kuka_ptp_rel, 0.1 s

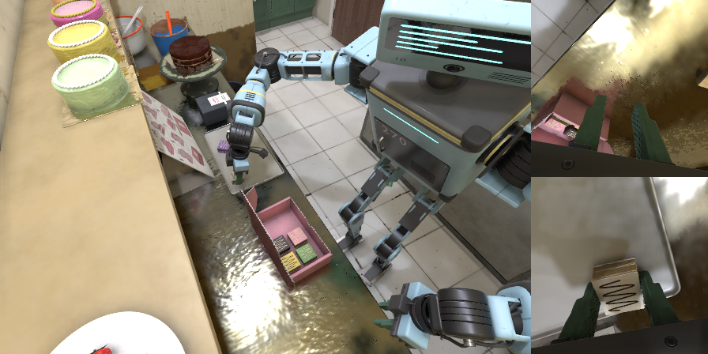R joints 102 60 -90 102 70 -75 65, 527 -361 844, 19 -7 -98, 35 94 0, 42. L joints 127 63 -103 108 102 -65 -22, 508 274 970, 16 -34 -93, 90 43 0, 30. Torso joints 420. Base. Camera 773 259 1682, -31 -52 -79, -82 57 -6

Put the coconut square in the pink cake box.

R: PTP_REL {A1 1.91, A2 0.32, A3 0.29, A4 0.69, A5 1.40, A6 -1.73, A7 -0.17}
R: GRIP(39.3)
L: PTP_REL {A1 0.06, A2 -0.01, A3 0.03, A4 -0.01, A5 0.03, A6 -0.05, A7 0.01}
